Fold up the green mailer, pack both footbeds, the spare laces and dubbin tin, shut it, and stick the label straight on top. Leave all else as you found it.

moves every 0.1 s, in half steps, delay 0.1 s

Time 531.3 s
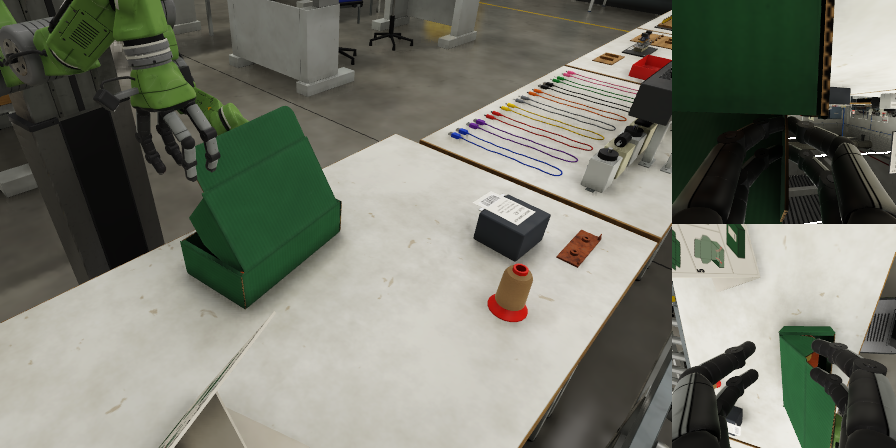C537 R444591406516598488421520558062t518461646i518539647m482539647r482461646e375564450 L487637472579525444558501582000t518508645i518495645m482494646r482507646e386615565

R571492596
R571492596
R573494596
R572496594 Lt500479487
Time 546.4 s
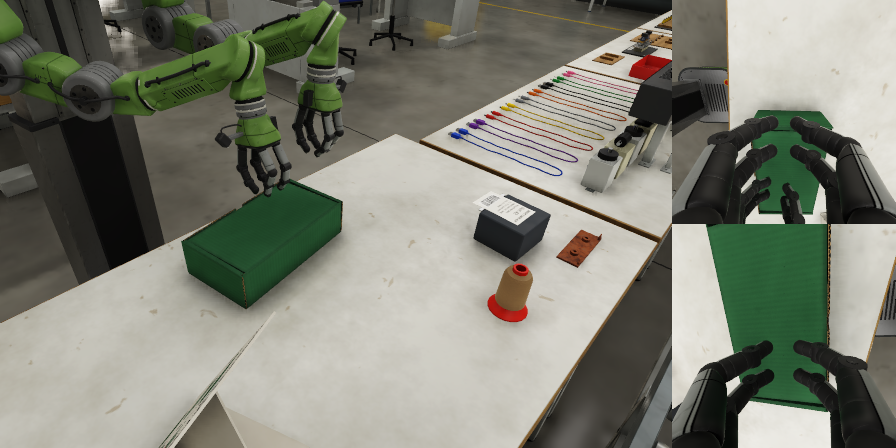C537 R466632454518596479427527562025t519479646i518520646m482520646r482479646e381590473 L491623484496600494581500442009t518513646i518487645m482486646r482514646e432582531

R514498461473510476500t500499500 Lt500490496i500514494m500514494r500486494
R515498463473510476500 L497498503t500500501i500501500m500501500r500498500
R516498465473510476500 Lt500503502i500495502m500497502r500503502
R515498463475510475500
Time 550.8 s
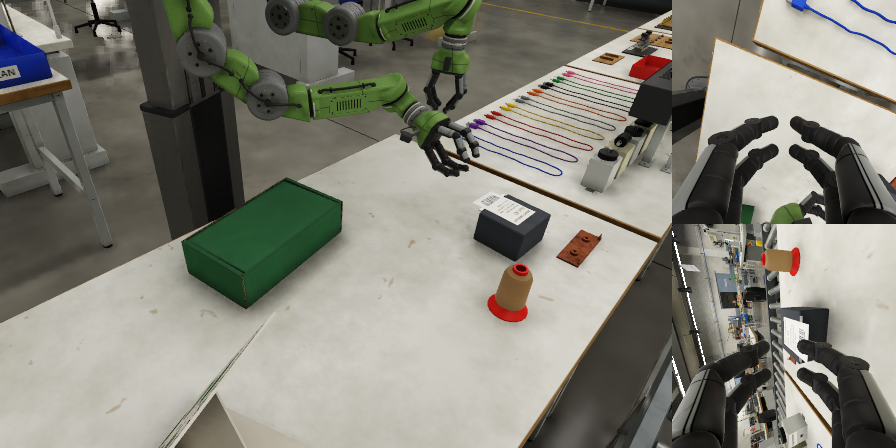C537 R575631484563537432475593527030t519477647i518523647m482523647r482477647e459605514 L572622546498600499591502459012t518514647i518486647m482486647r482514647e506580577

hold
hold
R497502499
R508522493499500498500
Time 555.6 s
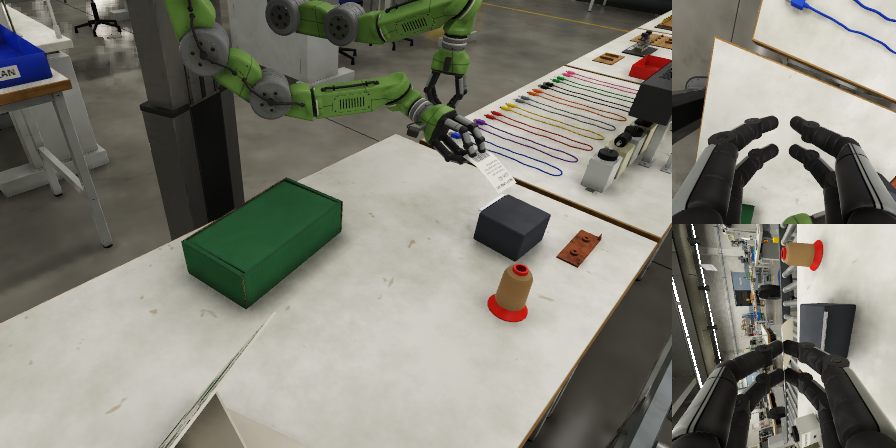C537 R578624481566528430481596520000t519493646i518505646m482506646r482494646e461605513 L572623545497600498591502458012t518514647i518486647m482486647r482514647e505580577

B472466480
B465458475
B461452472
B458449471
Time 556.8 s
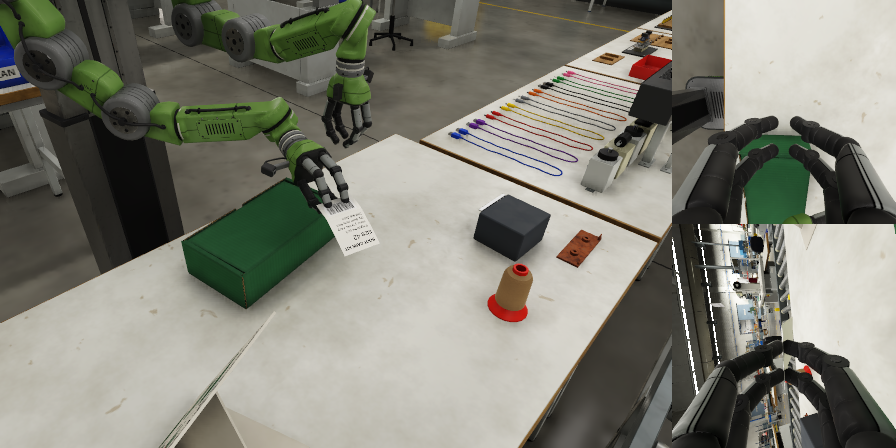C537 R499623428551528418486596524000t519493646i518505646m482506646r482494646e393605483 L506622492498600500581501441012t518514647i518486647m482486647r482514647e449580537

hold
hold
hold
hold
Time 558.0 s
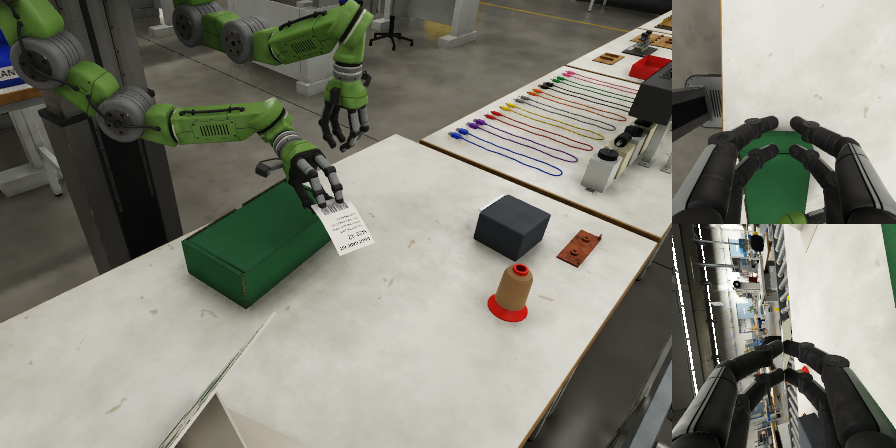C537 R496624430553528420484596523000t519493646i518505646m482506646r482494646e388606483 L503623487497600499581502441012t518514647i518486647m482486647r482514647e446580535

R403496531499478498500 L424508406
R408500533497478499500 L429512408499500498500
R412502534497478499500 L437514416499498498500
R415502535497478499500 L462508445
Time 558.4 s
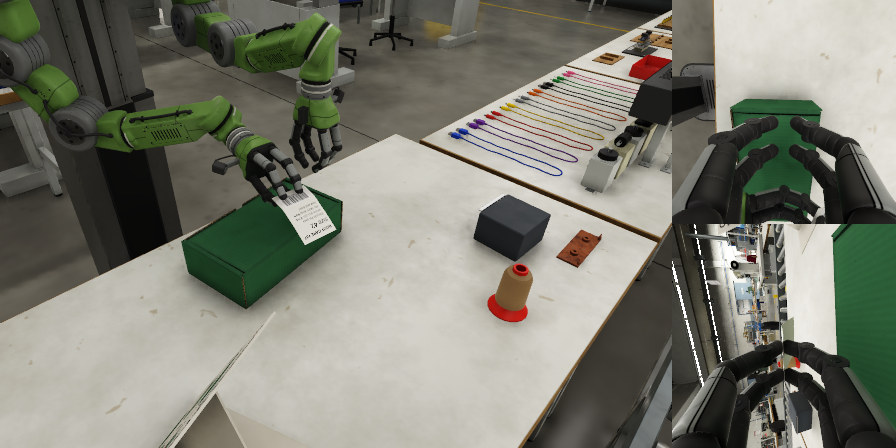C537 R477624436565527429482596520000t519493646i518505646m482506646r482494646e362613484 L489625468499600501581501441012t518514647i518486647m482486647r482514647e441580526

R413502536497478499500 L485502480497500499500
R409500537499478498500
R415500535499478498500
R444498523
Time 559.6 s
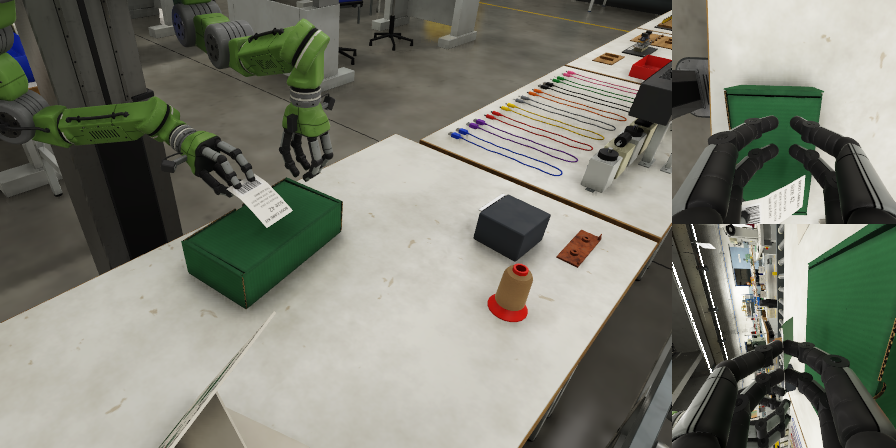C537 R455624445579526444479597515000t519493646i518505646m482506646r482494646e329610486 L486626463500600500581500441012t518514647i518486647m482486647r482514647e440580523

L499498503
hold
hold
hold
R500508500505502509500 L494502483
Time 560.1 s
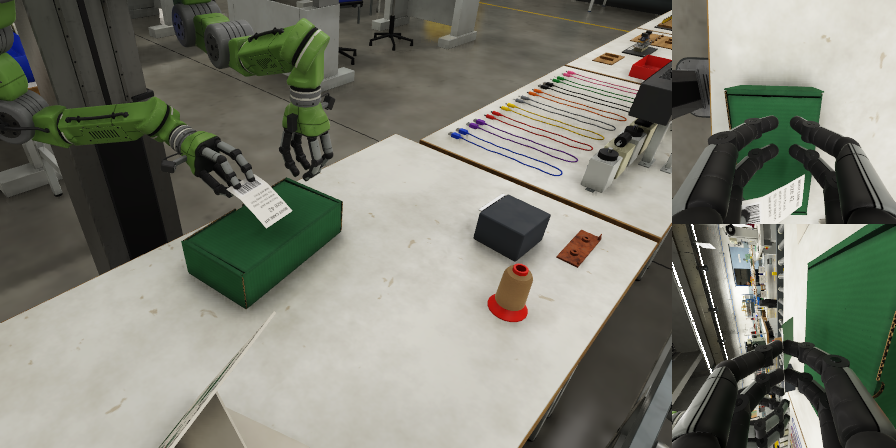C537 R455625445579526444479597515000t519493646i518505646m482505646r482494646e328610486 L486626463500600500581500441012t518514647i518486647m482486647r482514647e440580523

R502520499513502519500 L492508463
R502526499518500523500 L490510451
R502526499518500523500 L488512451
R502524499516500522500 L488510453
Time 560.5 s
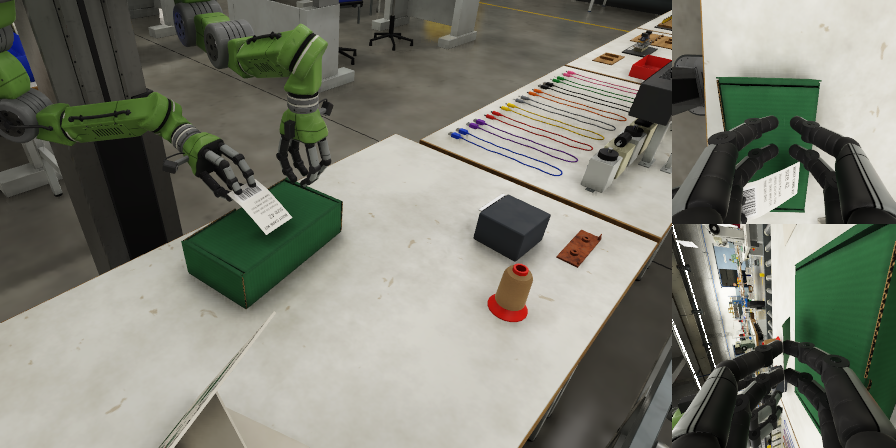C537 R455628445575538445469593522000t519493646i518505646m482505646r482494646e331610486 L485628457500600500581500441012t518514647i518486647m482486647r482514647e440578518

R501524502513500519500 L488510458
R499526503512500517500 L492504475
R499526503511500515500 L496500493
hold
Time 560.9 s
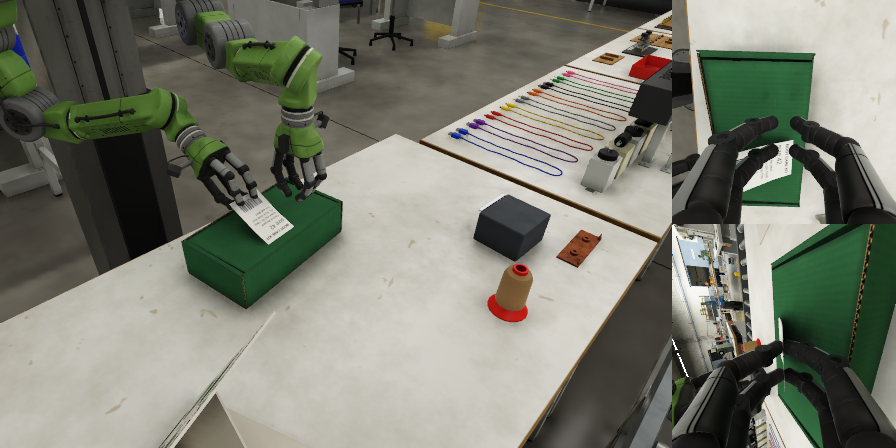C537 R455634445568553450457585531000t519493646i518505646m482505646r482494646e336609486 L483630448500600500581500441012t518514647i518486647m482486647r482514647e441577513

R499504503503500503500
hold
hold
hold
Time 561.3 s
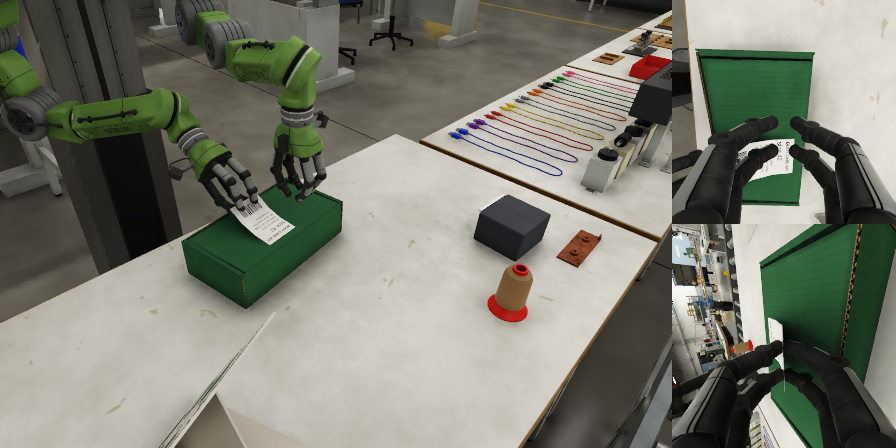C537 R455637445566557452454582534000t519493646i518505646m482505646r482494646e338609486 L483630448500600500581500441012t518514647i518486647m482486647r482514647e441577513

hold
R501498502 L499500503
R503498501 L501502502
hold
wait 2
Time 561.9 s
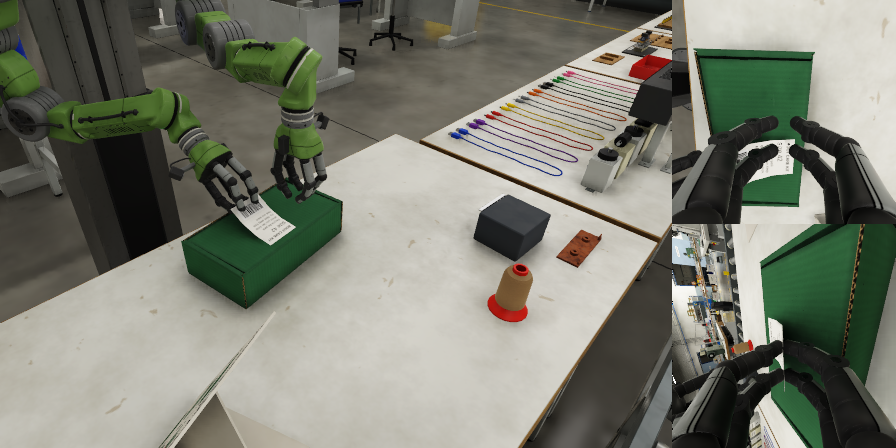C537 R456636445566557452454582534000t519493646i518505646m482505646r482494646e338609486 L483630448500600500581500441012t518514647i518486647m482486647r482514647e441577513

L475516469
L453534436
L441546425
L447546438
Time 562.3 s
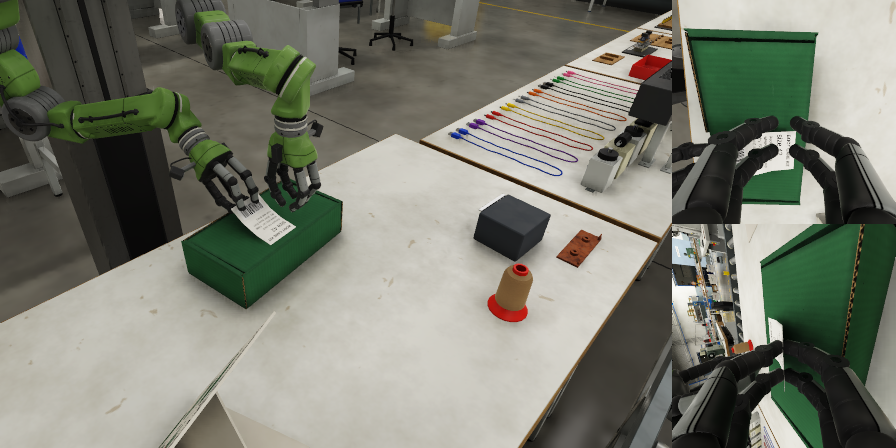C537 R456636445566557452454582534000t519493646i518505646m482505646r482494646e338609486 L479634442500600500581500441012t518514647i518486647m482486647r482514647e440576508

L464540464
L485530488
L497524503
L500522506
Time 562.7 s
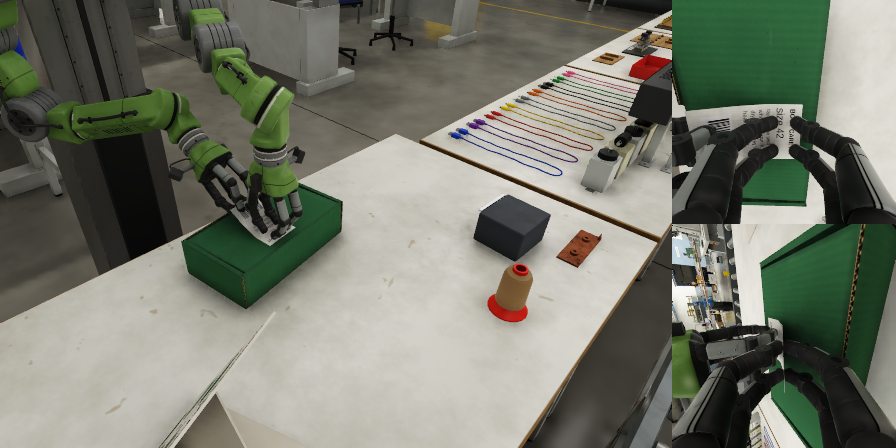C537 R455637444566557452454582534000t519493646i518505646m482505646r482494646e338609486 L472642433500600500581500441012t518514647i518486647m482486647r482514647e438576502

L498530507
L498536507
L498538507t500502501i500501500
Lt500503501r500503501
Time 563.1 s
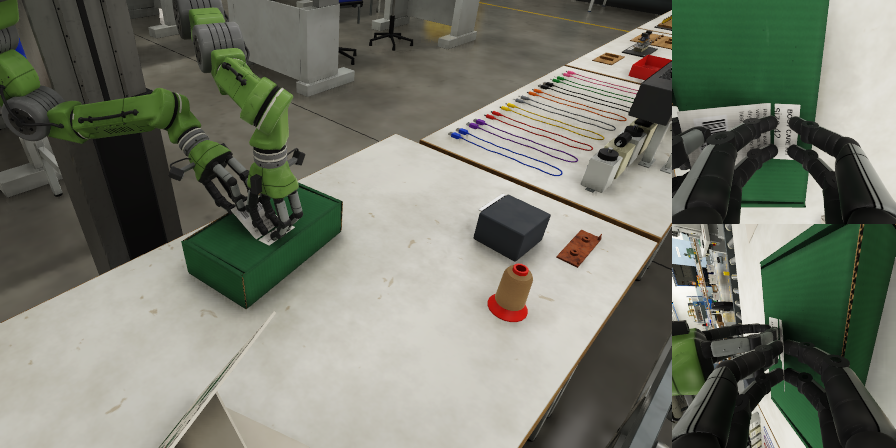C537 R455637445566557452454582534000t519493646i518505646m482505646r482493647e338609486 L472642433501600499581498441011t518512646i518485646m482485646r482512646e438576502

Li500502501
Lt500504502r500504502
Rt500506497i500491496m500491495r500510495 Lt500499500i500505499m500505499r500497499
Rt500502499i500497499m500497499r500504499 Lt500493498i500512496m500512496r500488496
Rt500499500i500501500m500501500r500499500 Lt500488495i500520492m500520492r500481492
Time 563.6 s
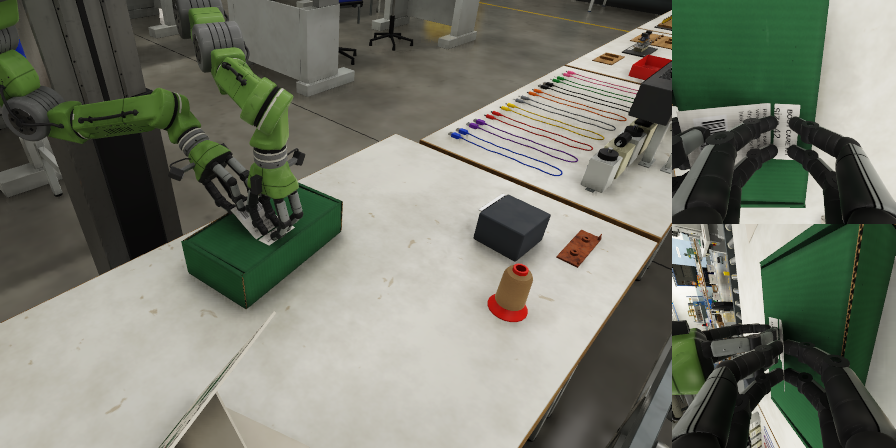C537 R455637445566557452454582534000t519493646i518506646m482505646r482493647e339609486 L472642433501600499581498441010t518512645i518486646m482486646r482511645e438576502

Rt500499500i500501500m500501500 Lt500488495i500518492m500518492r500483492
Rt500498500i500502500m500502500r500498500 Lt500494498i500509496m500511495r500490495
Rt500498500i500502500m500503500r500497500 L492532513503500503500t500498500i500504498m500506498r500495498
Rt500494500i500507500m500507500r500493500 Lt500500502i500501500m500503500r500498500
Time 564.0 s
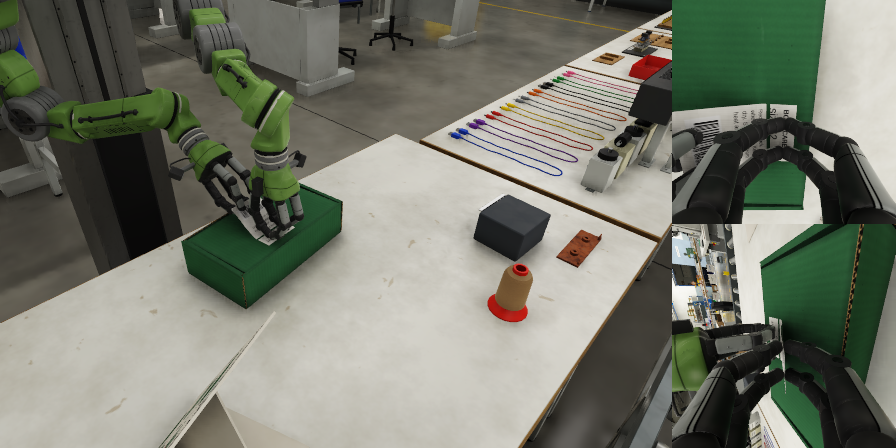C537 R455636445566557452454582534000t519491646i518508647m482508647r482492647e338609486 L473643432502600498581498441000t518506642i518495642m482494643r482505643e438576502

Rt500491501i500510500m500512500r500490500 Lt500501502i500499501m500501501r500500501
Rm500512500 Lt500502502i500498501m500500501r500501501
Rm500510499 L491532511t500503502i500497501m500498501r500502501
Lt500504503i500496502m500497502r500504502
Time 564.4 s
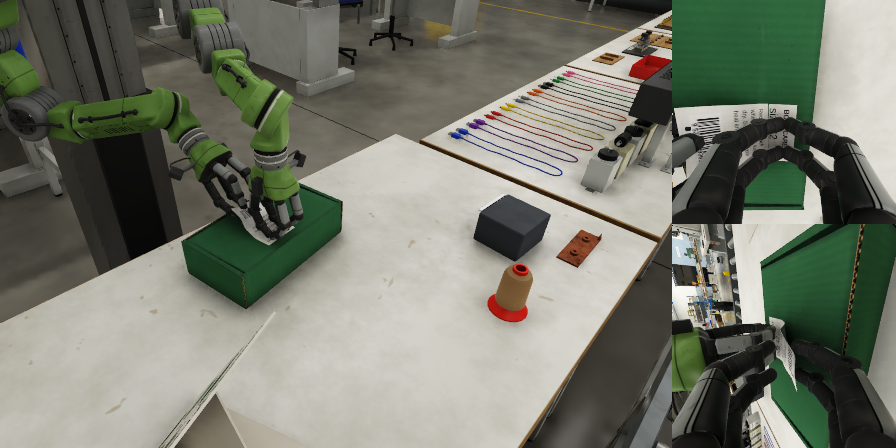C537 R455636445566557452454582534018t519483647i518517647m482520647r482483647e338609486 L473643432502600499581498441000t518507643i518494643m482494643r482505643e438576502

Ri500501500 Li500495502m500496502
Rm500501499 Lt500503503i500498502m500498502r500502502
Rm500499499
hold
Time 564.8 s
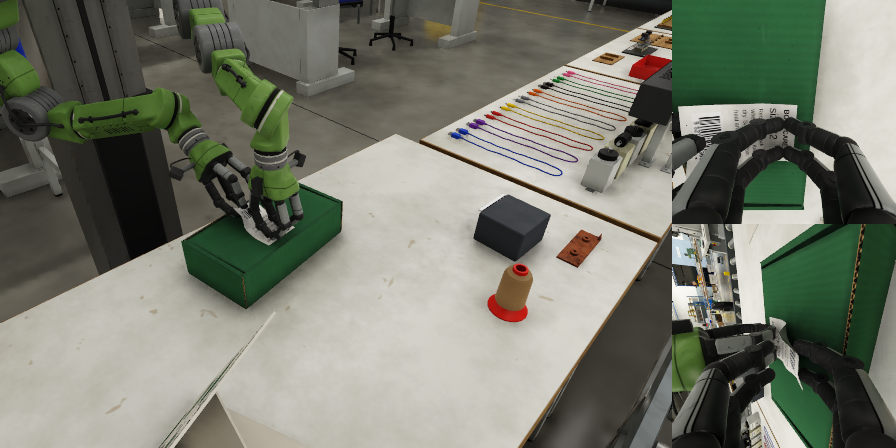C537 R456636445566557452454582534020t519482647i518518647m482523646r482481647e338609486 L473643432502600499581498441000t519507643i518493643m482493643r482506643e438576502

Rm500497500 Lt500504503i500497502m500497502r500503502
Li500496502m500496502r500504502
Rm500497500 Lt500505503i500495502m500495502r500505502
R499500503m500497500 Li500494503
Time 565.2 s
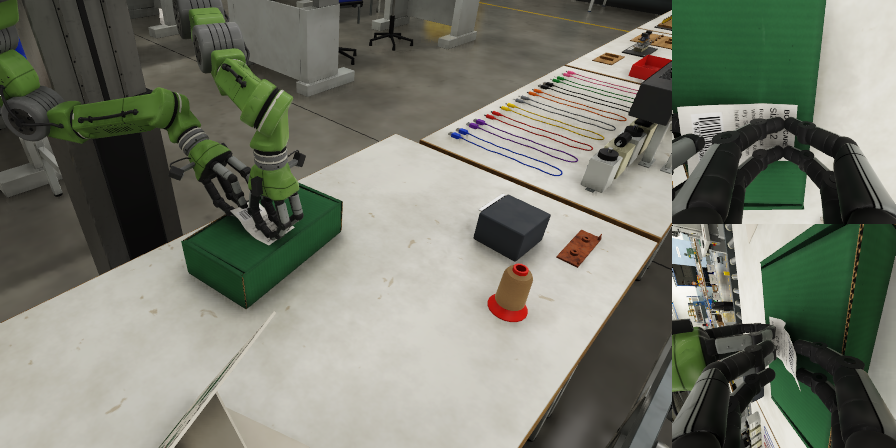C537 R455636445566557452454582534020t519482647i518518647m482521646r482481647e338609486 L473643432502600499581498441000t519507643i518493643m482493643r482506643e438576502

R497500503 Lt500506503m500494503r500506503
R495500504m500498500 Li500494503
R493500504
R494500506m500498499
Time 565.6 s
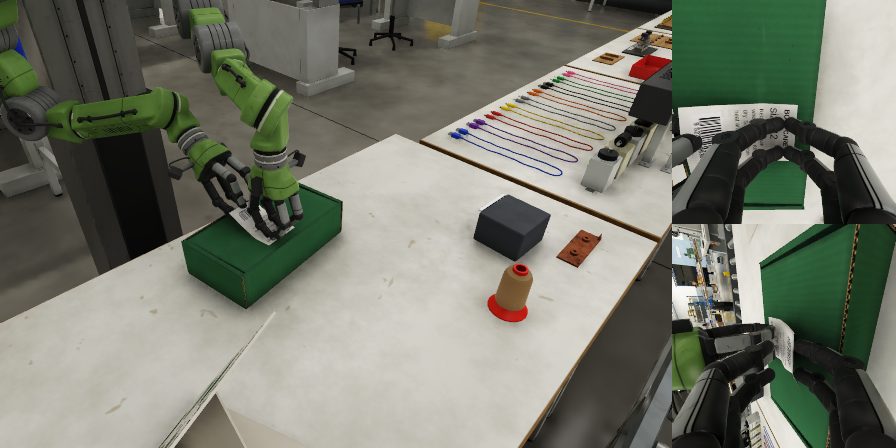C537 R455636445566557452454582534020t519482647i518518647m482519647r482481647e338609486 L472643432502600499581498441000t519507643i518493643m482493643r482507643e438576502

R494498506 Li500493503
R492498509
R492498509
R491500510m500499498 Lr500506503
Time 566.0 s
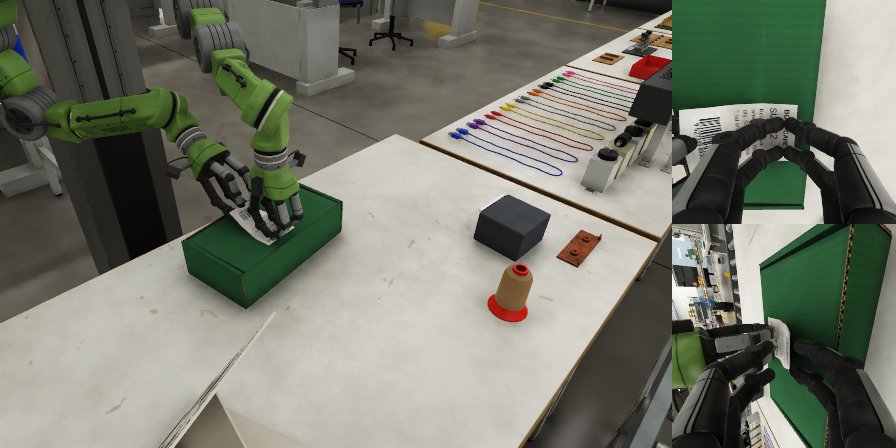C537 R454636446566557451454582534020t519482647i518518647m482518647r482481647e337609486 L473643432502600499581498441000t519507643i518493643m482492643r482507643e438576502

R491498510
hold
Rm500501501 Li500494503
Lt500504503i500496502m500496502r500503502
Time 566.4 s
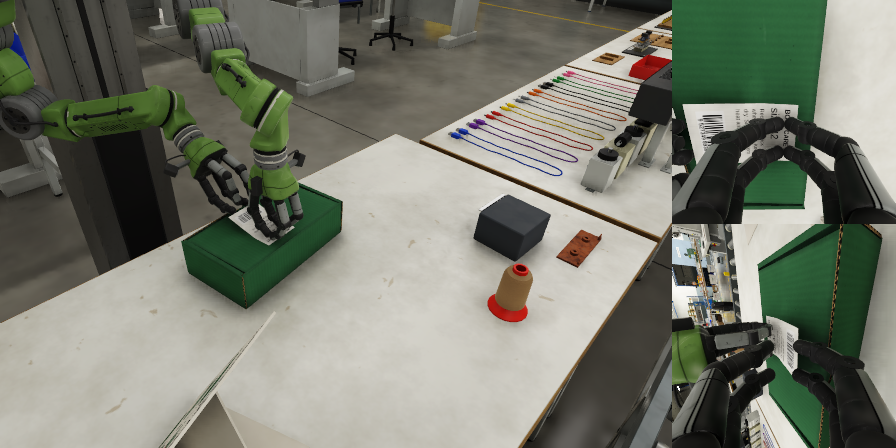C537 R452636447566557452454582534020t519482647i518518647m482517646r482481647e335608486 L472643432502600498581498441000t519508643i518492643m482492644r482507643e438576502

Rm500501501 Lt500502502i500499501m500499501r500500501
R502502499 Lt500501502i500500501m500500501r500499501
Lt500502502r500500501
R500502500 Lt500503502i500498501m500499501r500501501
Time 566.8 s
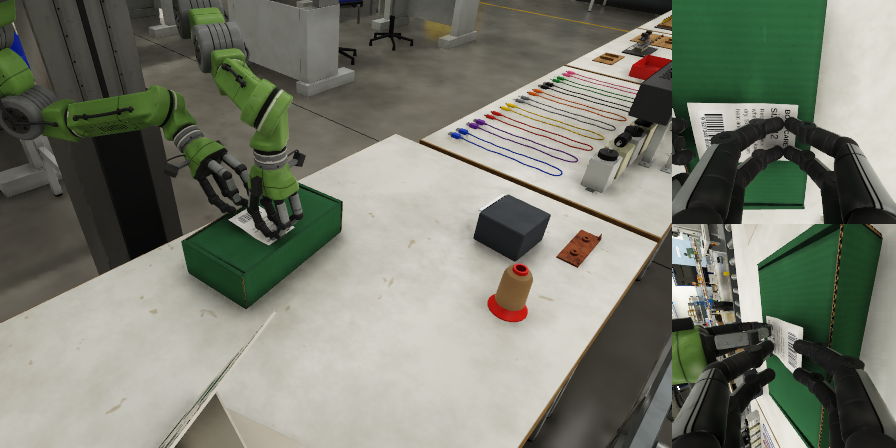C537 R452636447566557452454582534020t519482647i518518647m482518647r482481647e335608486 L472643432502600499581498441000t519507643i518492644m482492644r482507644e438576502

R496500501 Li500497501m500497501r500503501
R493500504 Lt500504503i500496502m500496502r500503502
R492502507 Lr500504502
R489502510 Lt500503502i500498501m500498501r500502501
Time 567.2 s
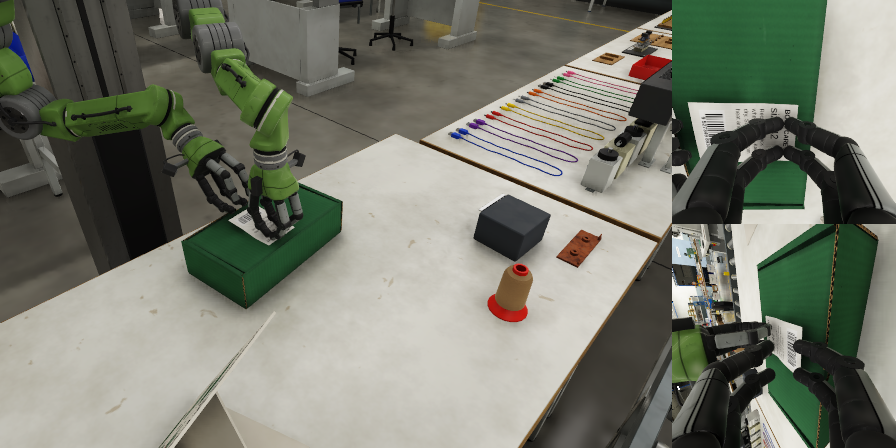C537 R451636448566557452454582534020t519482647i518518647m482518647r482481647e334608486 L472643432502600499581498441000t519507643i518492644m482492644r482507643e438576502

R483500512
R473494520497500499500 Lt500504502i500496502m500497502r500503502
R460486531496500495500 Li500497502m500498502
R450478538493500492500 Lt500501501i500501500m500502500r500498500
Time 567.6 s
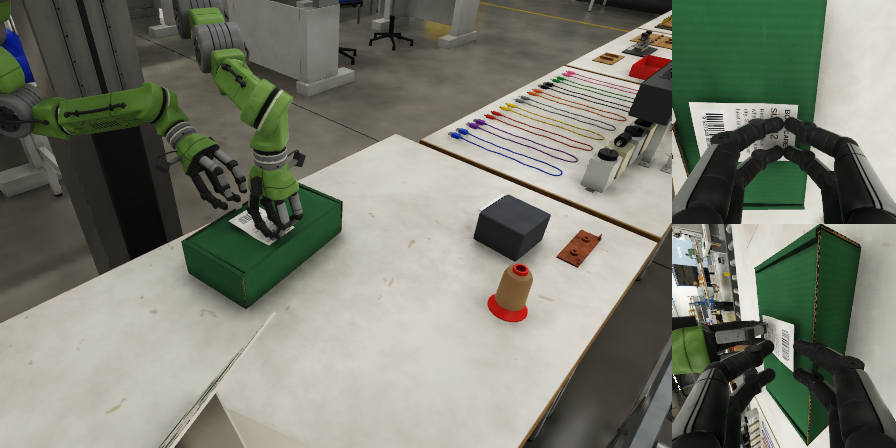C537 R447635451567556451455583533020t519482647i518518647m482518647r482481647e330607486 L472643432502600499581498441000t519507643i518492643m482492643r482507643e438576502

R447476541492500490500 Lt500500501i500503500m500503500r500497500
R460480531495500491500e452494472 Li500502500e499508503
R482490515e480500486 Le499516503
Re496504495 Lm500501500r500499500e499516503
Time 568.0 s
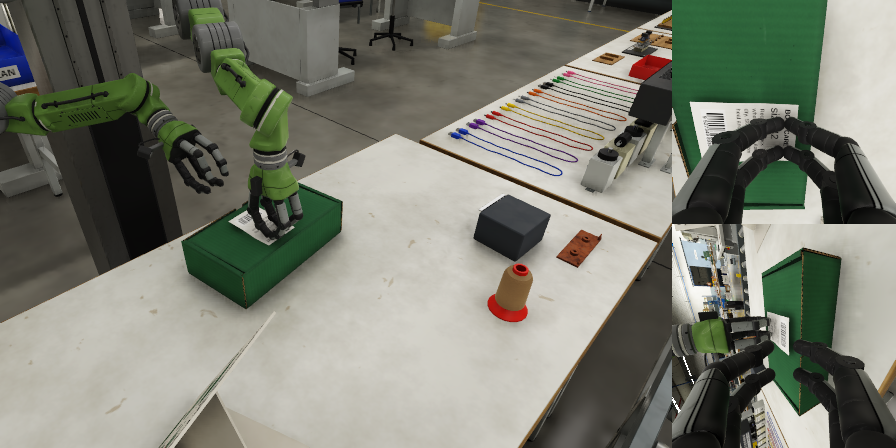C537 R437630458570550449460587530020t519482647i518518647m482518647r482481647e318604480 L472643432502600498581498441000t519508643i518493643m482493643r482506643e438576502

Lt500501502i500499501m500500501r500500501
Lt500502502i500497501m500498501r500502501
R496502493t500495500i500505500m500505500r500495500 L495520510t500503503i500496502m500497502r500503502
R487502479t500490500i500510500m500510500r500491500 L495496510t500504503i500495502m500496502r500504502
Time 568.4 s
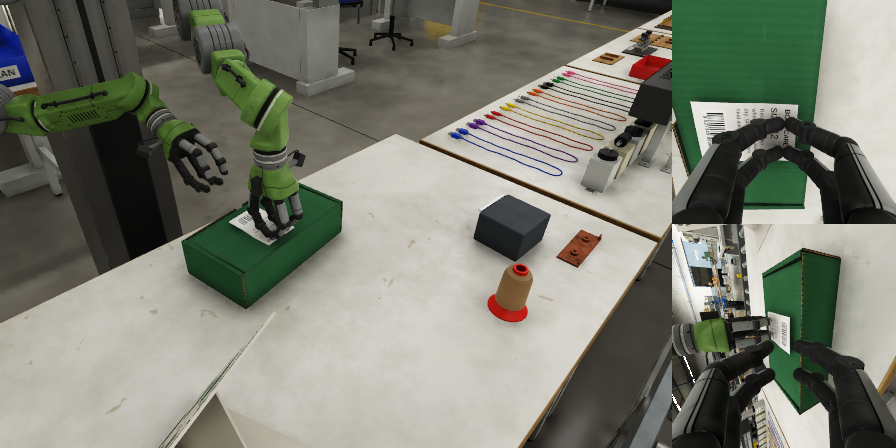C537 R437630459570550449460587530021t519482647i518518647m482518647r482481647e317605480 L472643432502600499581498441000t519508643i518493643m482493644r482506643e438577502

R479500469 L485484511r500504502
R475498469 L470482512t500503501r500503501
R472498474 L466494512t500503501i500497502m500496502r500505502
R472498474 L478514510m500497501r500504501
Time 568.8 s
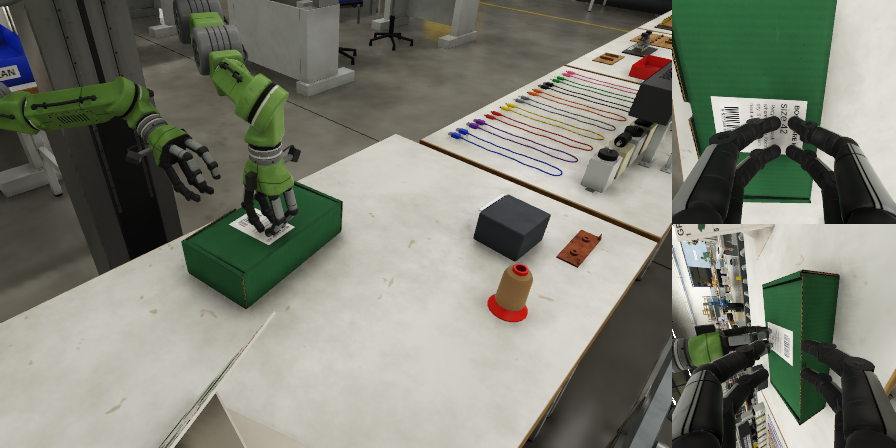C537 R433631452570550449460586530040t519472647i518528647m482528647r482473647e313603483 L469641434500600500581500441007t519512646i518488645m482489645r482510646e436577504

R480498477 L494526506i500498501
L501524502
L501526502
Lt500502501r500502501
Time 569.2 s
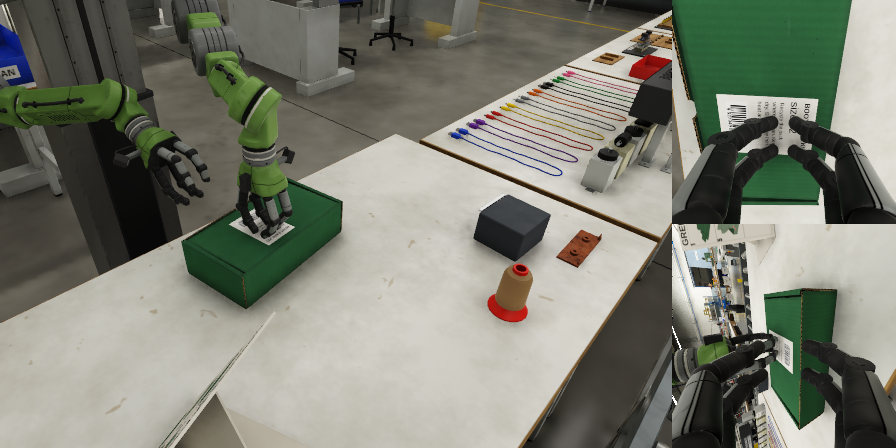C537 R429630449570550449460587530040t519472647i518528647m482528647r482473647e309601489 L467642434501600499581499441011t519512646i518485646m482486646r482512646e435579504

L501516504t500503501r500503501
L499498504
L487488523m500500501
L466484556t499503501r500503501
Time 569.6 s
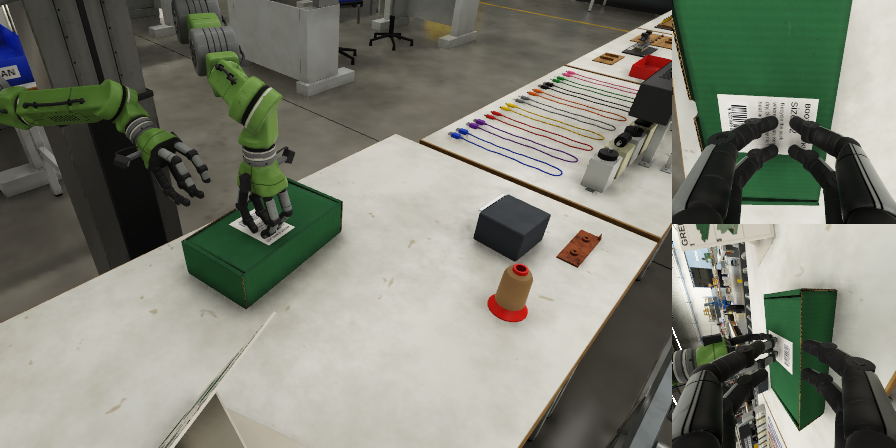C537 R430631448570550449460587530040t519472647i518528647m482528647r482473647e309601489 L467642434500600500581500441012t519514646i518486647m482486646r482514646e435578504

R498498505 L459496567t499500500r500500501
L473512545t500499500r500499500
L491524516
L500526500
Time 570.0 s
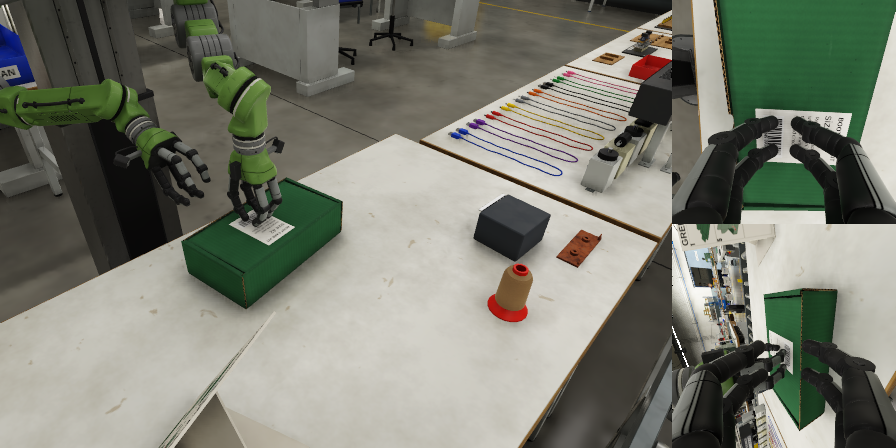C537 R429630449570550449460587530040t519472647i518528647m482528647r482473647e309601489 L461642444501600499581499441013t518514647i518486647m482486647r482514647e430585514

L500524500
Lm500501500
L499514503
L499496503t500502501r500502501
L489486499
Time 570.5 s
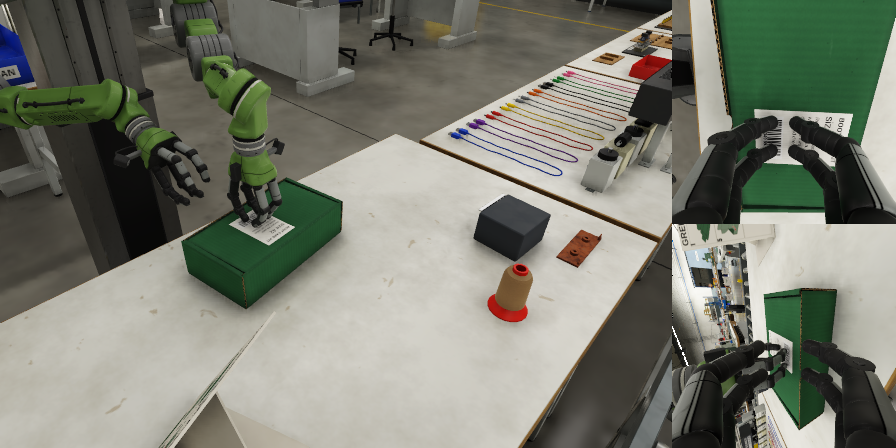C537 R429630449570550449460587530040t519472647i518528647m482528647r482473647e309601489 L461643444501600499581499441011t519513646i518486647m482485647r482513646e430585514

L471482495
L465494495r500500499
L477514501t500499500r500499500
L491526503
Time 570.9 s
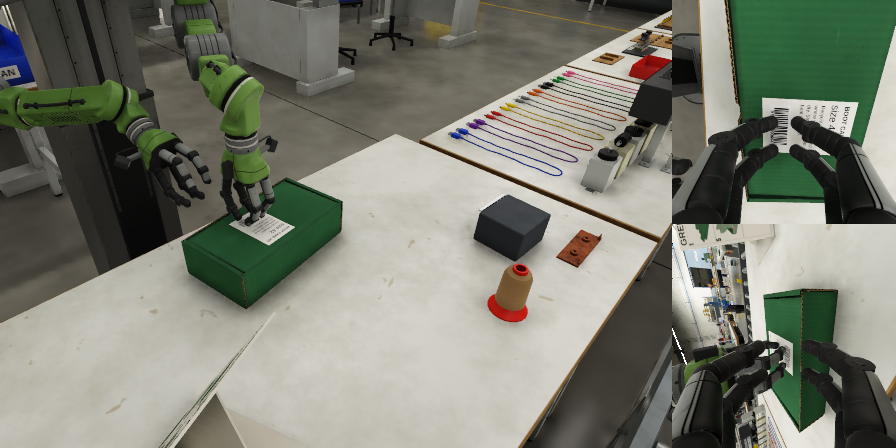C537 R430631448570550449460586530040t519472647i518528647m482528647r482473647e309601489 L457641442500600500581500441013t519515647i518486647m482486647r482515647e428584514

L499524503
L499524504t500501500r500501500
hold
hold
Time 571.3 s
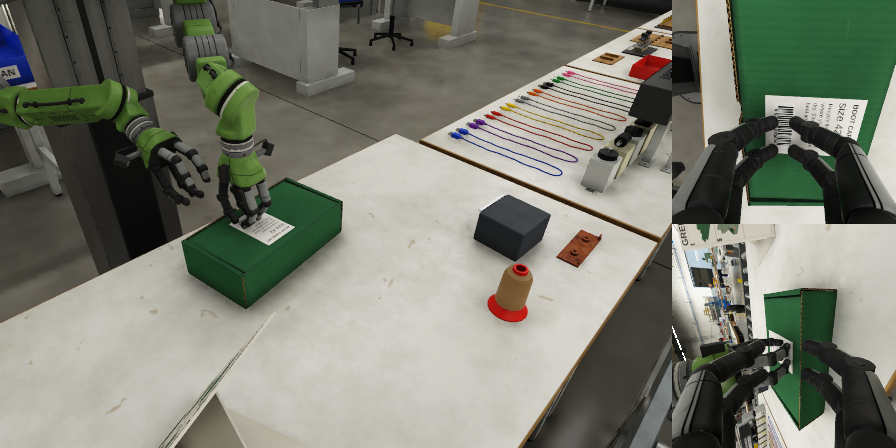C537 R429630449570550449460587530040t519472647i518528647m482528647r482473647e309601489 L456643442501600499581499441011t519513646i518486646m482486647r482513646e427585514

Lr500502501
Lt499502501
hold
Lm500499501
hold
Lt499502502i500500501r500502502
R505504496
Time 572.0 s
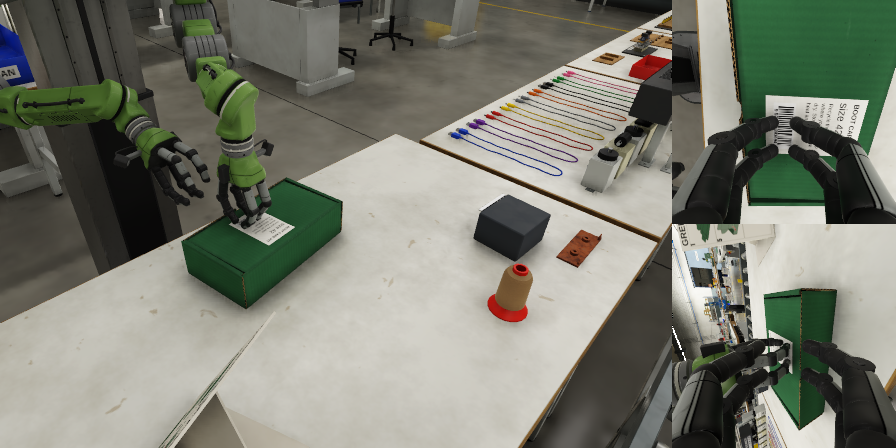C537 R429630449570550449460587530040t519472647i518528647m482528647r482473647e309601489 L456643442501600499581499441011t518513646i518486646m482486646r482513646e427585514

Lr500503502
Lt500503502
hold
Lr500504502
L499522504t499505502i500499501m500498501r500505502
L500494506t499512501i500493500m500492500r500512501
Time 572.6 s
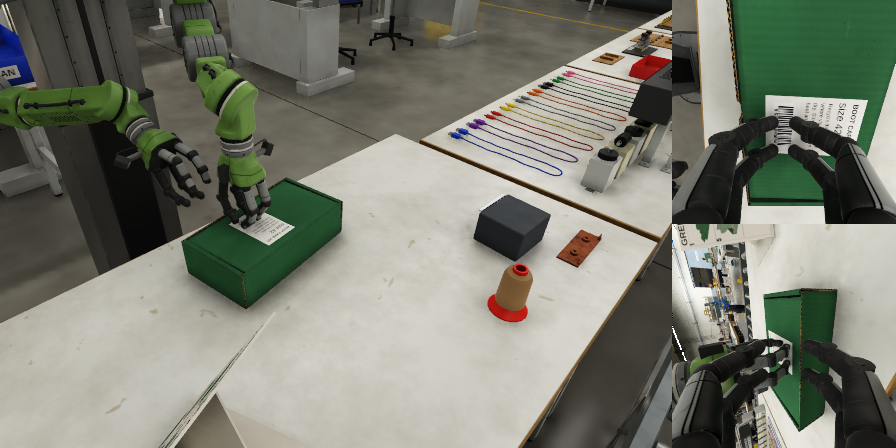C537 R430631448570550449460587530040t519472647i518528647m482528647r482473647e310601489 L456643442501600499581498441011t518513647i518486647m482486647r482513646e427585514

L503458508t500520501i500485500m500484500r500520501
L515434520t500520500i500485500r500520500
L528432539t501506499i500491500m500492500r500508499
L540448560t500498499i500497500r500500499
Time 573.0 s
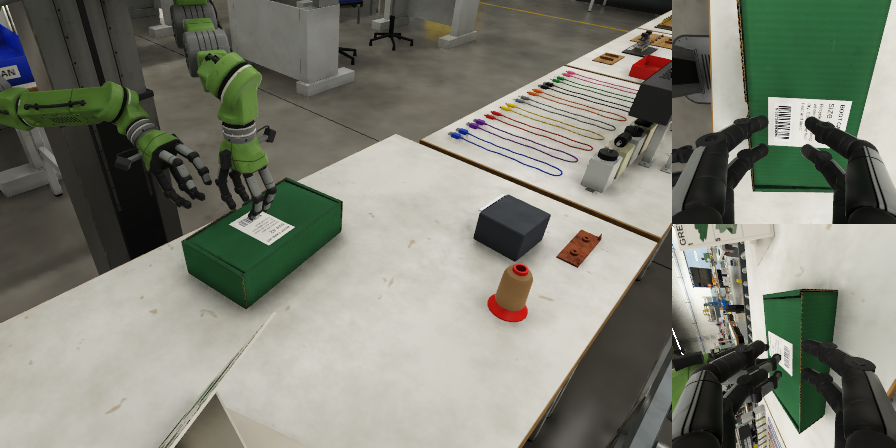C537 R430631447570550449460586530040t519472647i518528647m482528647r482473647e310601489 L458634445500600500581500441044t518533647i518473647m482473647r482531647e428583515

L550458572r500496500
L554466577t500497500r500497500
L556468576
L557466576
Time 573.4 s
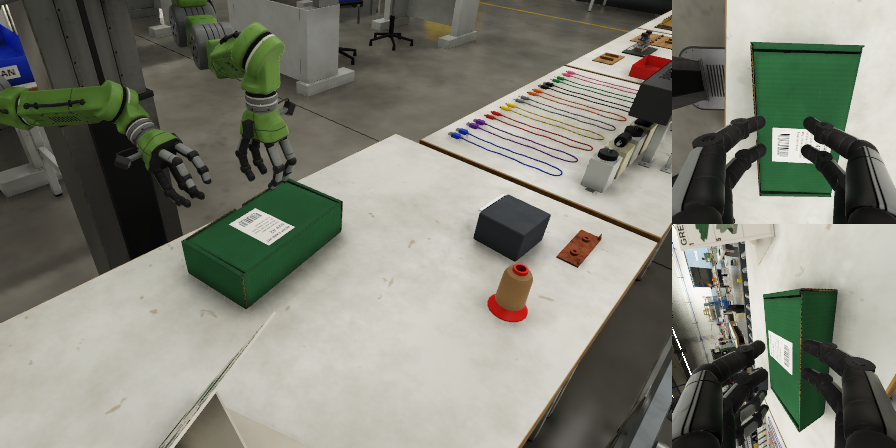C537 R430631448570550449460587530040t519472647i518528647m482528647r482473647e310601489 L467626459500600499581499441041t518528647i518471647m482472647r482529647e430581523

L555466574
L537476553
hold
L502498506
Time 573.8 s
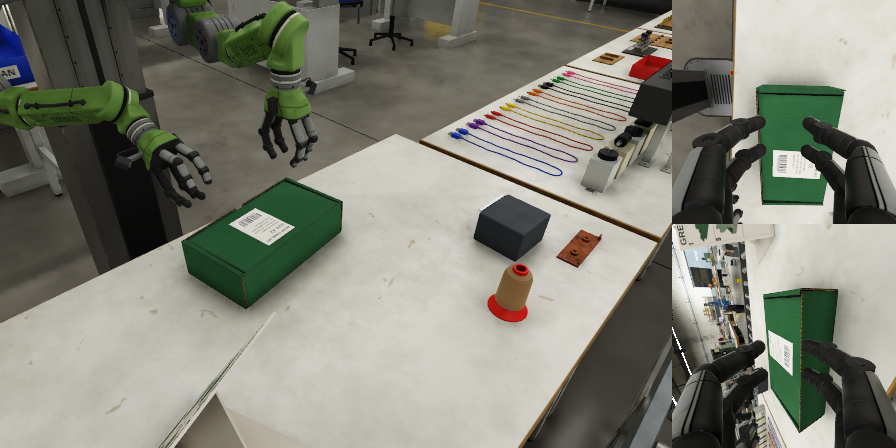C537 R430631448570550449460587530040t519472647i518528647m482528647r482473647e310601489 L476621471500600499581500441040t518528647i518471647m482472647r482528647e432579530

hold
hold
L499498503
hold
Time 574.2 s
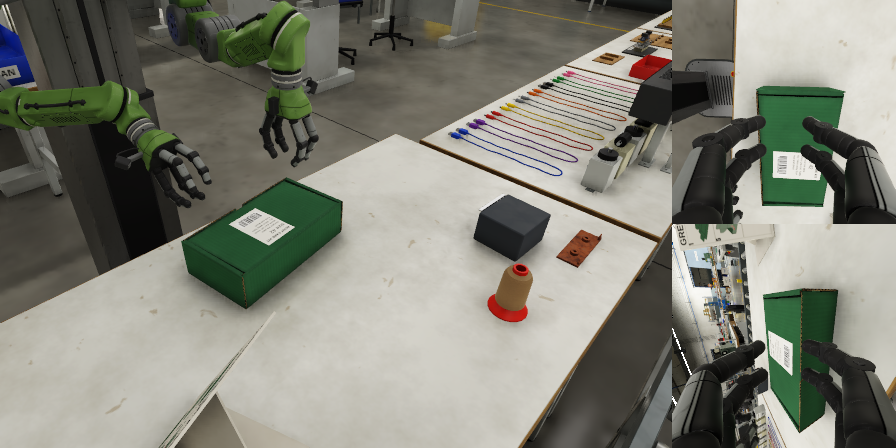C537 R430631448570550449460587530040t519472647i518528647m482528647r482473647e310601489 L476621471500600500581500441040t518528647i518471647m482472647r482528647e432579530

hold
hold
hold
hold
hold
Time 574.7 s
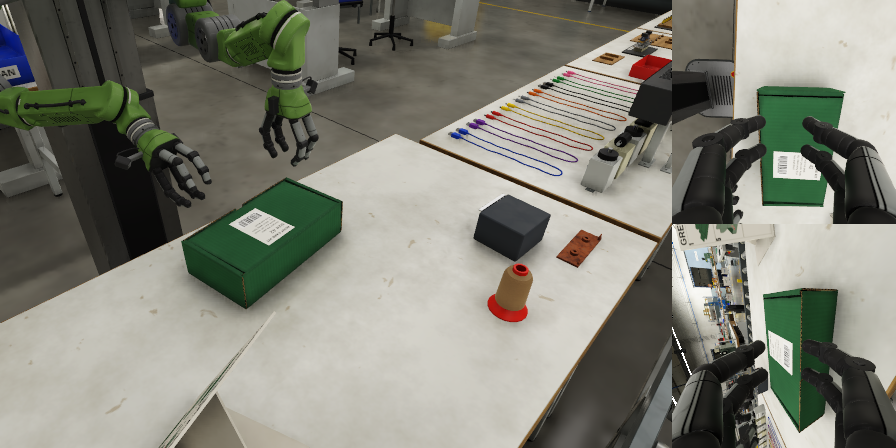C537 R430631448570550449460587530040t519472647i518528647m482528647r482473647e310601489 L476621471500600500581500441040t518528647i518471647m482472647r482528647e432579530

hold
hold
hold
hold
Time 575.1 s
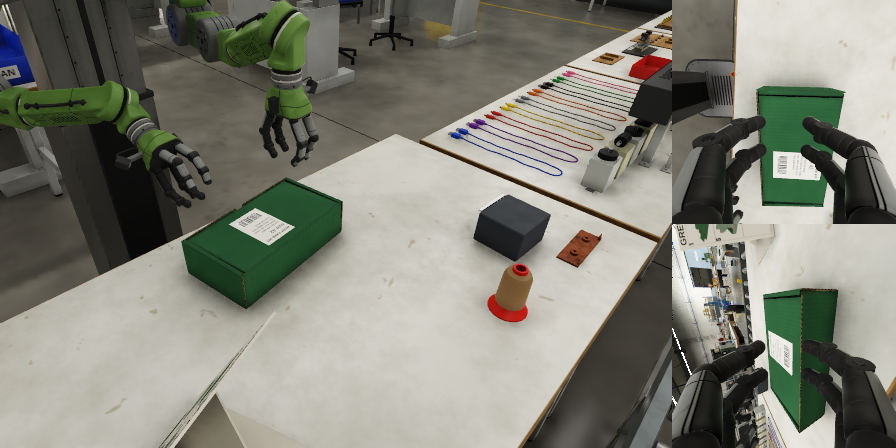C537 R430631448570550449460587530040t519472647i518528647m482528647r482473647e310601489 L476621471500600500581500441040t518528647i518471647m482472647r482528647e432579530

done
